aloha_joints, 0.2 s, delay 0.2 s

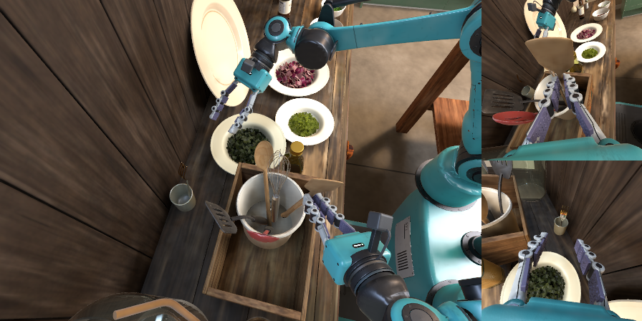R joints 16 30 117 56 79 -83, 686 -155 227, 42 73 -55, 87 -50 0, 58. L joints 14 -15 111 60 77 -93, 444 62 308, 43 -76 -49, -90 -41 -16, 10. Torso joints 84. Camera 523 270 832, 14 -46 -88, -98 -21 -4
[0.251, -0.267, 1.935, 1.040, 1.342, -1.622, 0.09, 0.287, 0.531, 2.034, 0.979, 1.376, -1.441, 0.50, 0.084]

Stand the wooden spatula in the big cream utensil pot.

[0.246, -0.131, 2.222, 1.028, 1.338, -1.617, 0.00, 0.288, 0.531, 2.035, 0.980, 1.376, -1.442, 0.50, 0.084]
